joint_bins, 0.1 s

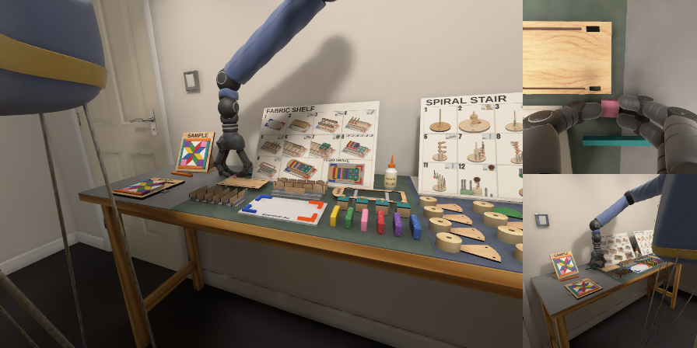R joints 90 44 -123 108 -59 -10 88, 659 -284 9, 0 0 -100, 46 89 0, 22, tips 0 -23 159, 15 22 160, -15 22 160. Torso joints 789. Camera -227 -426 254, 96 4 -26, 2 -100 -5

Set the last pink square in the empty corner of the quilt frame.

129 128 129 129 127 128 129 12 128 128 128 128 128 128 128 128 128 128
